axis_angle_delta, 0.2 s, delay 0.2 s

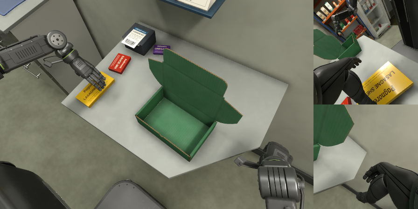R 539 -297 118, 6 0 -100, 100 -3 6, 35, tips 12 16 105, 17 63 105, 3 63 105, -10 64 102, -23 65 91. L 431 394 71, 0 0 -100, -3 100 0, 81, tips 12 31 90, 18 -110 91, 3 -110 92, -10 -108 90, -25 -102 74. Base. Camera 267 -164 751, 32 34 -89, 61 -79 -8

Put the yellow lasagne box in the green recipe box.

right gripper: 3.5; thumb: 0.0 0.0 0.0; middle: 0.0 0.0 0.0; ring: 0.0 -0.1 0.0; little: 0.0 0.0 0.0
left position: 0.1 0.0 -2.3; thumb: 0.0 -1.0 0.7; index: 0.0 0.6 0.3; middle: 0.0 0.5 0.3; ring: 0.0 0.5 0.4; little: 0.2 0.4 0.4
base: 0.0 0.0 0.0
